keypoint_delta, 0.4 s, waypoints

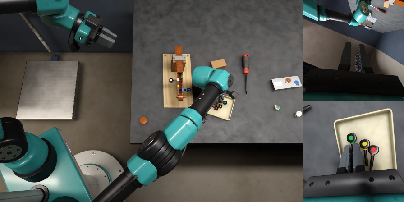R 311 1016 355, 52 83 -20, -36 0 -93, 5. L -133 676 441, 85 45 -26, 19 21 96, 14. Camera 1041, 0 95 32, 100 0 0

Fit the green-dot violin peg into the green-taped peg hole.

R498462487507495508511498518 L580522537502470453481489460
